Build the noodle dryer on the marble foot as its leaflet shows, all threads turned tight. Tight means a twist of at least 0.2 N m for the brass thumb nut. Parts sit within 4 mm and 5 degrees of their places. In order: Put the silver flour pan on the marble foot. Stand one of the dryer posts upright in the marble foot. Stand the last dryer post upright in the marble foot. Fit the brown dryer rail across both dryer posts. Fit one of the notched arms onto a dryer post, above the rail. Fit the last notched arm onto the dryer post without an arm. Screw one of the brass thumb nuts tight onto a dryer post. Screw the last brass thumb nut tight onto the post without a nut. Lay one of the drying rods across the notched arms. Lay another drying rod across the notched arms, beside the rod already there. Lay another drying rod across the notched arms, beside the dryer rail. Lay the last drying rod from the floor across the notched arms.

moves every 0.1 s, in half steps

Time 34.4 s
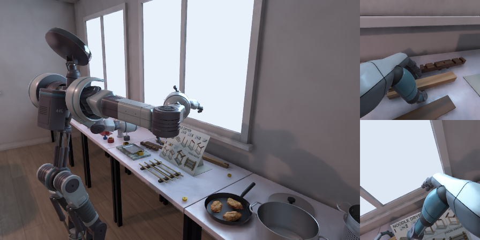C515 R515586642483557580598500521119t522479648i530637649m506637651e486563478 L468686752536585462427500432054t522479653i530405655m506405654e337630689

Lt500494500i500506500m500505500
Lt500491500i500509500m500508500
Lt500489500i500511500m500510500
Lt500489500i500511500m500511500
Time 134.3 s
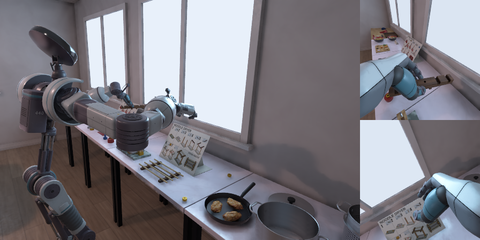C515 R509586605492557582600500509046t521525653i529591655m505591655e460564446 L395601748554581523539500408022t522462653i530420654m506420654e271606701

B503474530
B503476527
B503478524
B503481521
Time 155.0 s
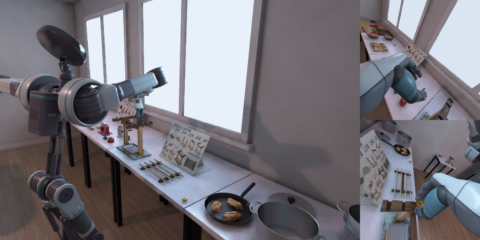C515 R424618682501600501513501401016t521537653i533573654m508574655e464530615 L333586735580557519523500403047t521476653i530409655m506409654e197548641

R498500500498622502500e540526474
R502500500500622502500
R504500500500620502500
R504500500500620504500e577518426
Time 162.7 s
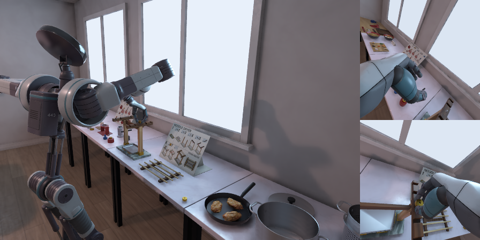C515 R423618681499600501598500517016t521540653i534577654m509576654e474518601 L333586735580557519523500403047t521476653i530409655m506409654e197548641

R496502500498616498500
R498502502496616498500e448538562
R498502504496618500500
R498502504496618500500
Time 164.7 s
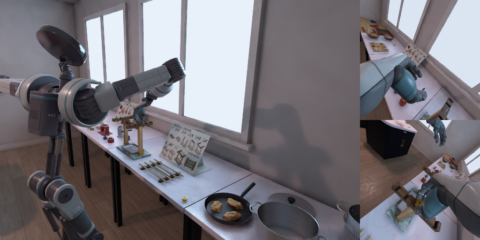C515 R424619681501600499422502563017t522539653i533577654m509575654e490516578 L333586735580557519523500403047t521476653i530409655m506409654e197548641

R498500500504560502500
R500500500502532502500
R500500500502512500500
hold
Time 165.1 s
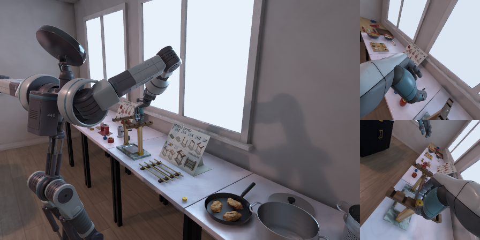C515 R424619681500600500437500578017t522540653i533578654m509576654e483502577 L332586735580557519523500403047t521476653i530409655m506409654e197548641

hold
hold
R500500500
Rt501511497i499493498m500496498
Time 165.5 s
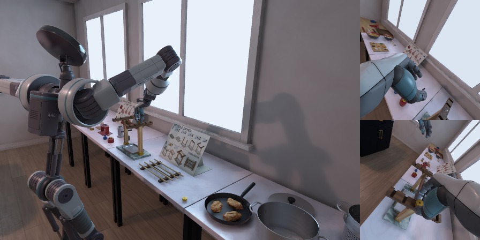C515 R424619681501600500437500578017t522540653i533578654m509576654e483501577 L333586735580557519523500403047t521476653i530409655m506409654e197548641

R500500500500498500500t500502500i500498500m500499500
R500500500500490500500t500499500i500501500m500501500
R500500500500474500500
R502502502500454500500t500500499i500501500m500501500
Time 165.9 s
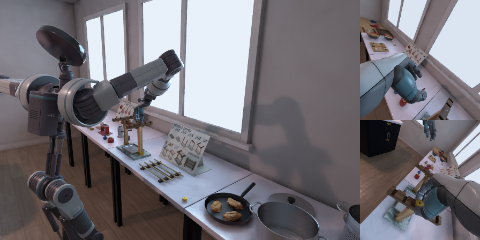C515 R424619681501600500428500569020t522537653i534579655m509577654e486506577 L332586735580557519523500403047t521476653i530409655m506409654e197548641

R504502502500432500500t500500499i500501500m500501500
R504500502498416500500t500497500i500504500m500504500
R500500504498400500500t499493501i500507500m500509500
R498498504498390500500
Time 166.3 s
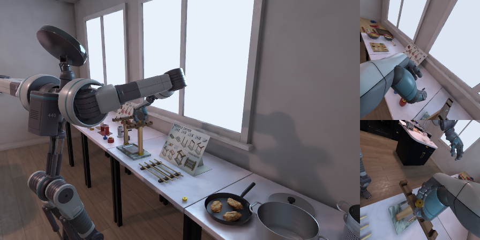C515 R425619681501600501403501524027t522535653i534583655m509581654e492529581 L333586735580557519523500403047t521476653i530409655m506409654e197548641

R494500505498384500500t499496500i500503500m500504500e450552596
R494500505498384500500
R494500503498382498500i500499500
R496502500498382496500
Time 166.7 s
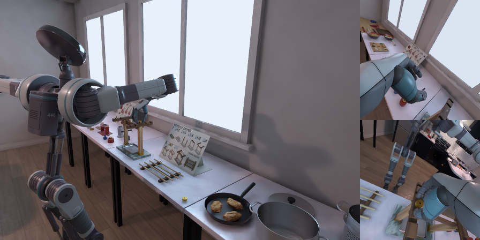C515 R424619682499600501422500437034t521531653i534586655m509585654e482538599 L333586735580557519523500403047t521476653i530409655m506409654e197548641

R494500503500382496500e422494584
R494498503500384496500
R494500501499384494500
R496500498499382494500e448476542
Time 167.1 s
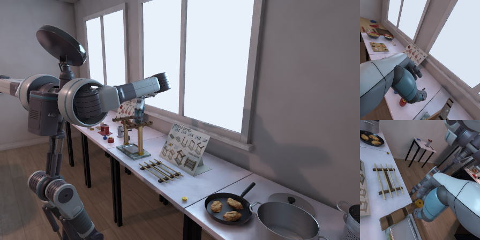C515 R424619682499600501493501400034t521531653i534585655m509585654e469537612 L333586735580557519523500403047t521476653i530409655m506409654e197548641

R496500498500382496500e451446529
R496498498500382496500e459428514
R498496496502384496500
R498500496502382496500e497448486
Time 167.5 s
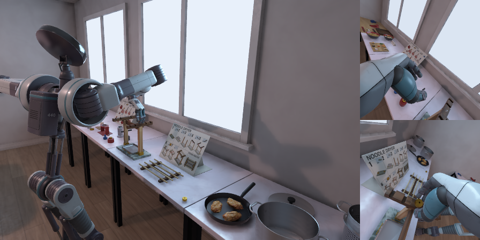C515 R423618682499600500568501427034t521531653i534585655m509585654e462527616 L332586735580557519523500403047t521476653i530409655m506409654e197548641

R502500496502382496500
R502498498502382498500
R502500498502384498500e537456450
R502500498502384500500e554472436
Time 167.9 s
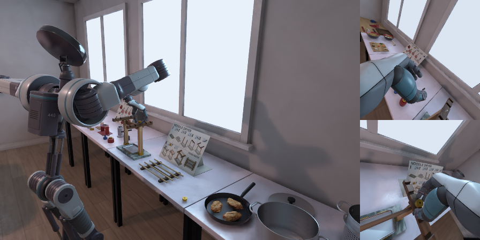C515 R423619682500600499600500500034t521531653i534585655m509585654e467518609 L333586735580557518523500403047t521476653i530409655m506409654e197548641

R502498498502382500500
R504498498502382500500
R504500496502382500500
R502498498502382502500
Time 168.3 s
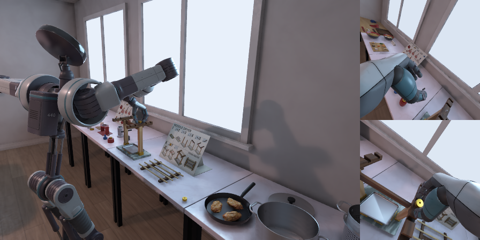C515 R424619681502600498568500574034t521531653i534585655m509585654e481516592 L333586735580557519523500403047t521476653i530409655m506409654e197548641

R502496500502388504500e570506398
R502498500502396504500
R500498498502406504500e537498430
R500498500502420504500
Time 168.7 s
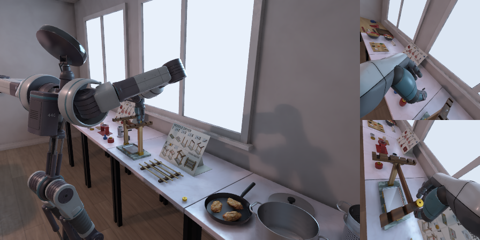C515 R424619681502600499511501599034t521531653i534585655m509585654e491517576 L333586735580557519523500403047t521476653i530409655m506409654e197548641

R500496502502442504500
R500500502502470502500
hold
R500500500500498502500
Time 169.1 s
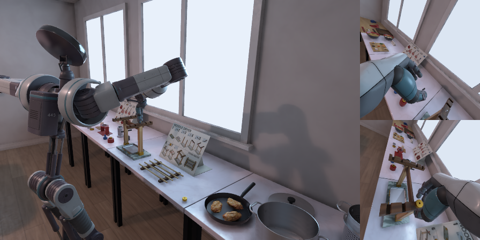C515 R424618681501600500484500599034t521531653i534585655m509585654e493516572 L333586735580557519523500403047t521476653i530409655m506409654e197548641

hold
hold
Rt500502501i500497500m500498501
Rt500504501i500494500m500496501
Rt500504500m500495500
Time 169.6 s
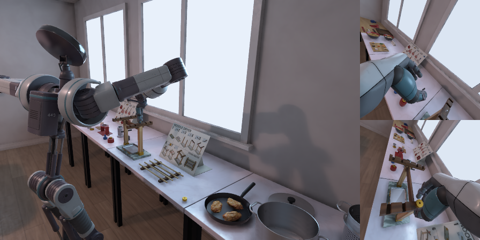C515 R424618681500600500484500599031t521532654i534583655m509583655e493516572 L333586735580557519523500403047t521476653i530409655m506409654e197548641

Rt500506500i500494500m500494500
Rt500506500i500494500m500494500
Ri500494500m500495500
Rt500500499i500499500m500494500
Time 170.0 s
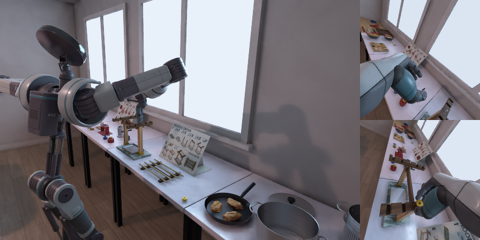C515 R424618681500600500484500599020t521537654i534577655m509577655e493516572 L333586735580557519523500403047t521476653i530409655m506409654e197548641

R500500500t500506498i499497499m500497499
Rt501514496i499494498m500495497
Rt502518495i499493497m500495496
R500500500500508500500t501514497i499494498m500495498
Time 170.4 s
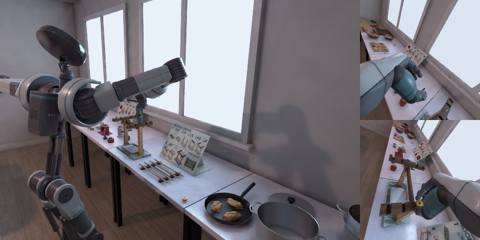C515 R424618681500600500484500599017t521538653i534576655m509576654e493516572 L333586735580557519523500403047t521476653i530409655m506409654e197548641

R500500498500530500500m500495498
R498500498500554500500i499493498e490504523
R498500498500576500500t502514496m499493497
R496500500500588500500t502515496i498492498m499492497
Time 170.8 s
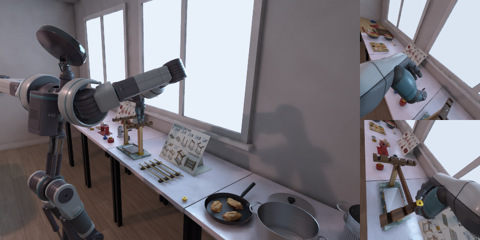C515 R424618681500600500517500598017t521539653i534576655m509577655e491517576 L333586735580557519523500403047t521476653i530409655m506409654e197548641

R496502500500600498500t503517495i498491497m499491496e450494582
R496502502500610498500
R494502503498616498500m500492497e424494604
R494502501498618498500
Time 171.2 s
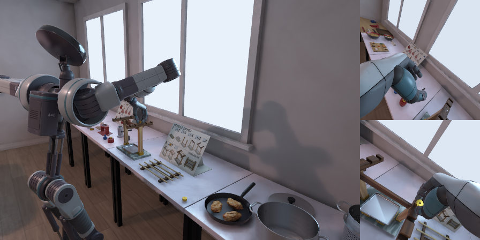C515 R424618681499600501573500568017t521539653i534576655m509576654e481517592 L333586735580557519523500403047t521476653i530409655m506409654e197548641

R496500500498618496500
R496502500498616498500e430526586
R496502502496616498500
R498502502496616498500
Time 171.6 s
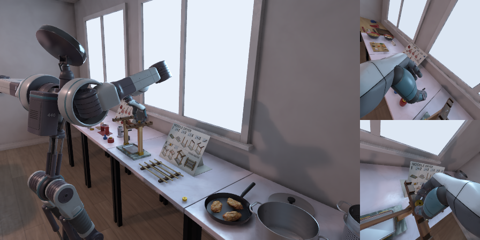C515 R423618681500600501599500483017t521539653i534576655m509576654e468521609 L333586735580557519523500403047t521476653i530409655m506409654e197548641

R498500502496618500500e463540546
R498502502498618500500e461512536
R498500502498616500500e470506525
R500500502498616500500
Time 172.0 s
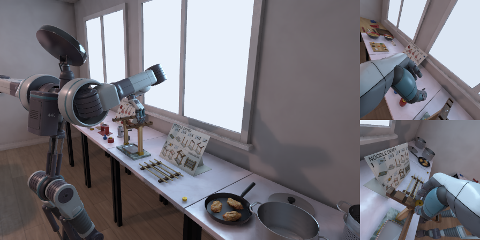C515 R423618682501600501555500416017t521539653i534576655m509576654e461526616 L333586735580557519523500403047t521476653i530409655m506409654e197548641

R502500502498618502500
R504500502498618502500e531528485
R504500502500616502500
R502500500500616502500
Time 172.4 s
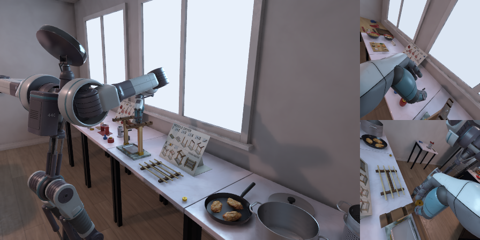C515 R424619682502600500476501403017t521539653i534576655m509576654e467531613 L333586735580557519523500403047t521476653i530409655m506409654e197548641

R502498500500618504500
R502500500500618504500
R504498500500618504500
R504498498502618504500
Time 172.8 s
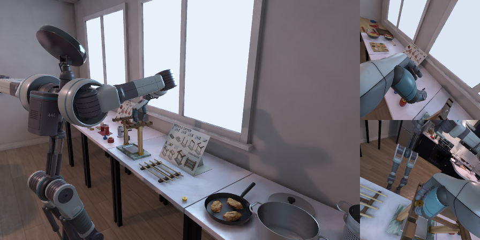C515 R424619682502600499413502451017t521539653i534576655m509576654e480532600 L333586735580557519523500403047t521476653i530409655m506409654e196548641

R502498498502618504500
R502498498502618504500
R500498498502612504500
R500498498504604502500
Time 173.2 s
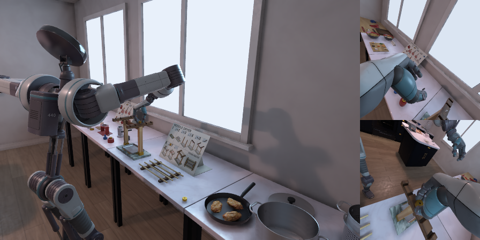C515 R425619682502600499405502530017t521539653i534576655m509576654e490523582 L333586735580557519523500403047t521476653i530409655m506409654e197548641

R496500498504592502500
R496500500502576502500
R498500500502554502500
R500498500502528500500
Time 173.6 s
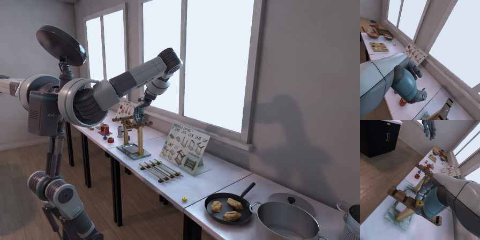C515 R424619681500600499434501575017t521539653i534576655m509576654e483502578 L333586735580557519523500403047t521476653i530409655m506409654e197548641

R502500500502510500500
hold
hold
hold
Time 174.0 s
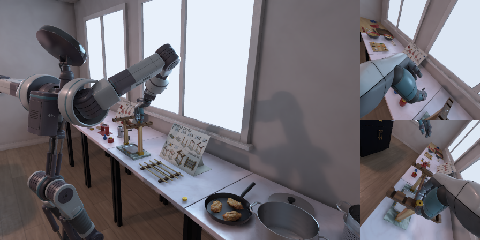C515 R425619681500600500437500578017t521539653i534576655m509576654e481499578 L333586735580557519523500403047t521476653i530409655m506409654e197548641

hold
hold
hold
R500500500500498500500t503514496i499493498m499494497
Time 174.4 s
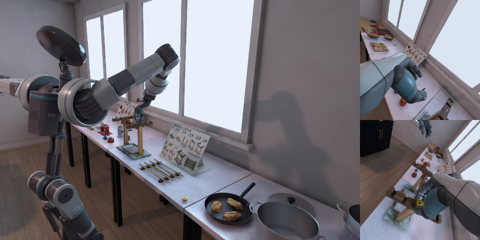C515 R424619681501600500437500578017t521539653i534576655m509576654e481499578 L333586735580557519523500403047t521476653i530409655m506409654e197548641

R500500500500494500500t501505499i499497499m500498499
R500500500500478500500t500499500i500501500m500501500
R500500500500458500500
R504500502500436500500m500501500
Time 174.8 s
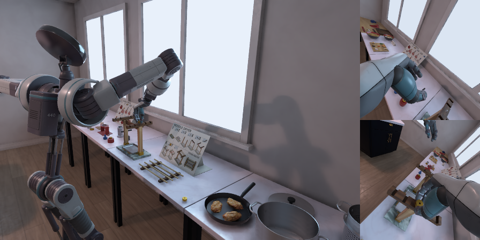C515 R424619681501600500426501567020t522537653i534578655m509577655e487508577 L332586735580557519523500403047t521476653i530409655m506409654e197548641

R506500501500418500500t499500500i500501500m500501500
R504500504500404500500t499498500i500503500m500503500e509604547
R498500504498392500500t499494500i500507500m500507500
R494500505498386500500t500493500i499508500m500507500
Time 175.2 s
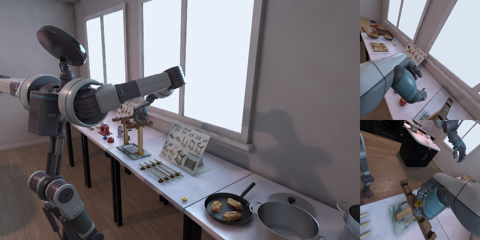C515 R425619681501600501402501519023t521536654i534580655m509579655e490528585 L333586735580557519523500403047t521476653i530409655m506409654e197548641

R494504503498384500500t500496500i500505500
R494502503498382498500e430524600
R496500502498382498500i500499500
R494500503498382496500
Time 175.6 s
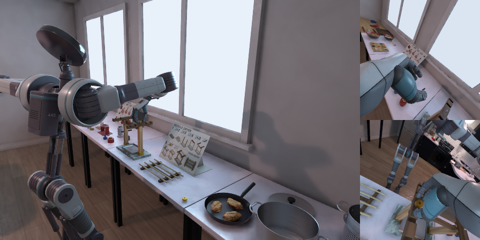C515 R424619682499600501426500433035t521531654i534586655m509586655e478536603 L333586735580557519523500403047t521476653i530409655m506409654e197548641

R494502501498384496500e425492572
R494500501500384496500
R496500500500384496500
R496500498499382494500e457472529
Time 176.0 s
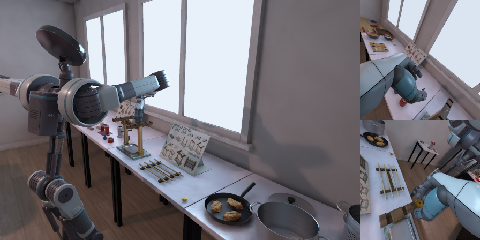C515 R424619682499600501498501400034t521531654i534585655m509586655e466534614 L333586735580557519523500403047t521476653i530409655m506409654e197548641

R498500498499382494500
R498498498502382496500
R498502496502384498500e499456488
R500500496502384498500
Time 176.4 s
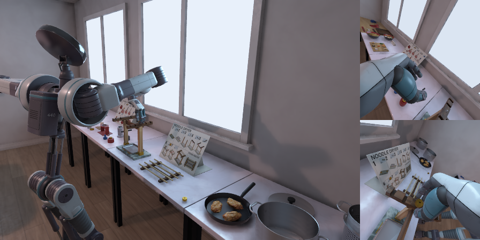C515 R423619682499600500572500431034t521531654i534585655m509586655e463527615 L333586735580557518523500403047t521476653i530409655m506409654e197548641

R500498496502382498500
R502500496502382498500e534456454
R502500498502382498500
R502498498502384500500
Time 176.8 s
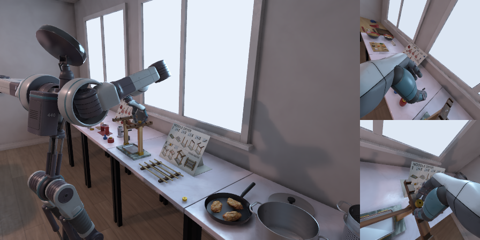C515 R423619682501600499600500506034t521531654i534585655m509586655e470519606 L333586735580557518523500403047t521476653i530409655m506409654e197548641

R502498496502384500500e568476415
R504498498502382502500
R504500498502382502500e578498395
R504500498502386502500
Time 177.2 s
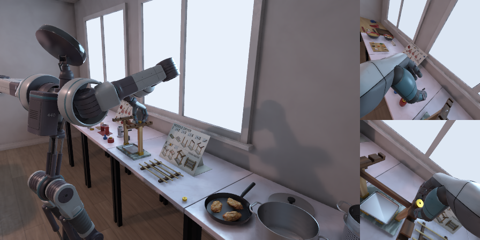C515 R424619681501600499564500577034t521531654i534585655m509586655e483516589 L333586735580557519523500403047t521476653i530409655m506409654e197548641

R502498498502394502500e557504410
R500498500502402504500
R500498500502418504500e525490445
R500498500502436504500
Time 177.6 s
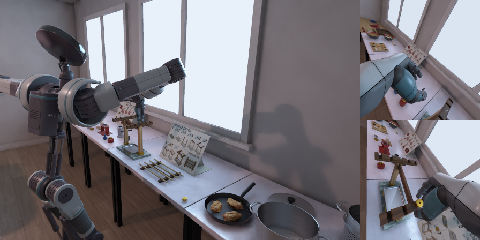C515 R424619681502600499501501600034t521531654i534585655m509586655e492516574 L333586735580557519523500403047t521476653i530409655m506409654e197548641

R500496502500464502500
hold
R498500500500498502500
R500500500
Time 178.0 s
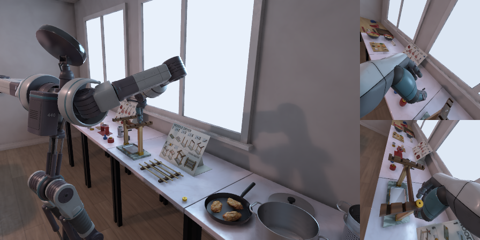C515 R424619681501600500485500599034t521531654i534585655m509586655e492514572 L333586735580557519523500403047t521476653i530409655m506409654e197548641

Rt500503500i500497500m500497500
Rt500506500i500494500m500495500
Rm500495500
Rt500505500i500494500m500494500
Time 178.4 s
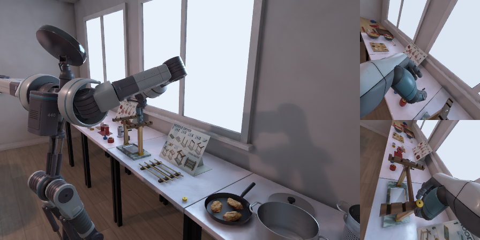C515 R424618681501600500485500599025t521535654i534580655m509581655e492514572 L333586735580557519523500403047t521476653i530409655m506409654e197548641

Rt500505500i500494500m500494500
Rt500505500i500494500m500494500
Rt500500499i500499500m500498500
Rt501508497i499496498m500497498
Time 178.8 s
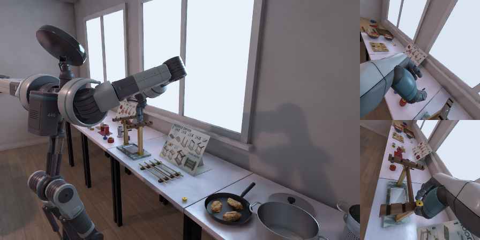C515 R424618681501600500485500599019t521537654i534577656m509577655e492514572 L333586735580557519523500403047t521476653i530409655m506409654e197548641

Rt502515495i499493497m500495497
Rt502520494i498491497m499492496
R500500500500506500500
R500500498500526500500t502518495i498491497
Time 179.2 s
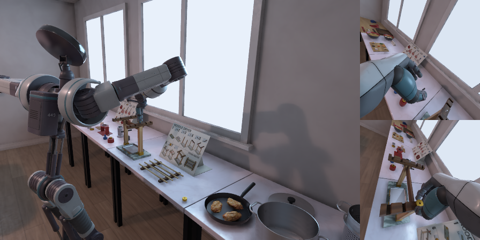C515 R424619681501600500486500599017t521539653i534576655m509576654e492515572 L333586735580557519523500403047t521476653i530409655m506409654e197548641

R498500498500550500500
R498500498500572500500
R498500500500586500500e470502557
R496502500500598500500
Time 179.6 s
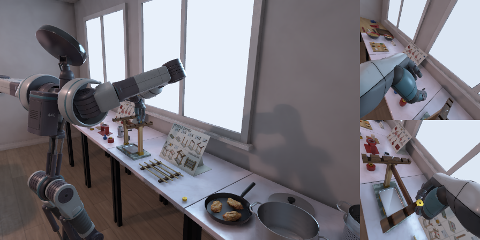C515 R424619681499600500531500595017t521539653i534576655m508576654e490517578 L333586735580557519523500403047t521476653i530409655m506409654e197548641

R494502503500610498500e436492597
R496502502498620498500
R496502500498626498500e417504609
R496502500496628498500
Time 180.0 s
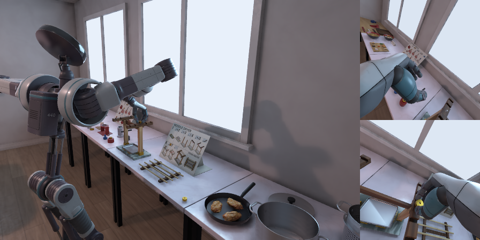C515 R424619681499600501585501552017t521539653i534576655m508576654e477517597 L333586735580557519523500403047t521476653i530409655m506409654e197548641

R496502500496626496500
R496500502496626498500e437536575
R498500502496626498500
R498500502498626500500
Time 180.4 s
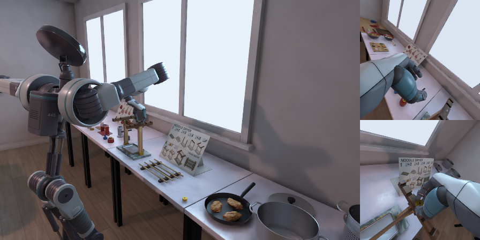C515 R423618682500600501590501456017t521539653i534576655m508576654e465524612 L333586735580557519523500403047t521476653i530409655m506409654e197548641

R500502502498626500500
R502500502498626500500e494542517
R502500502496626502500
R502500502498626502500
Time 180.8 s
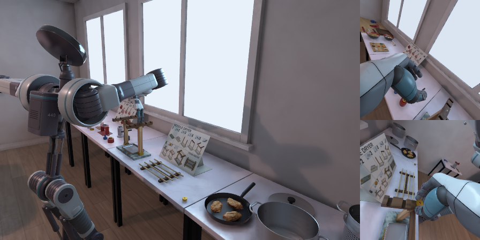C515 R423619682501600501523501403017t521539653i534576655m508576654e464533616 L333586735580557519523500403047t521476653i530409655m506409654e197548641

R502500502498626502500e541524470
R504498502500626504500
R504498500500626504500
R504498498500628504500
